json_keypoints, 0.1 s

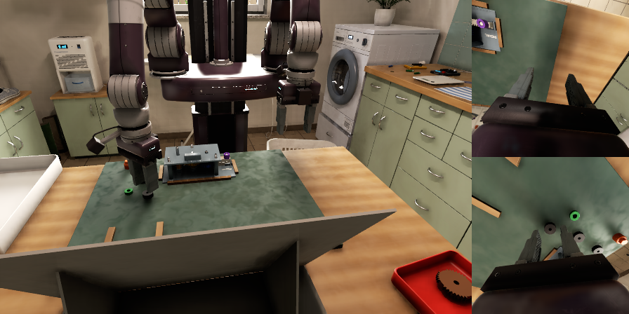R 442 -253 58, -1 0 -100, -71 -71 0, 40. L 381 136 148, 0 0 -100, 0 100 0, 65. Base. Camera 1026 -135 444, -86 15 -49, 17 99 1
{"right": {"points": [443.2, -253.3, 177.8, 463.5, -231.5, 57.7, 421.0, -273.8, 57.8]}, "left": {"points": [380.7, 135.9, 267.8, 380.7, 177.9, 147.7, 380.4, 93.3, 147.9]}, "base": [0.0, 0.0, 0.000]}

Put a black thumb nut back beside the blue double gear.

{"right": {"points": [440.5, -252.8, 173.9, 463.3, -229.9, 54.1, 418.7, -274.2, 53.7]}, "left": {"points": [380.3, 136.4, 267.9, 380.2, 178.2, 147.7, 380.0, 93.7, 148.0]}, "base": [0.1, 0.0, 0.000]}
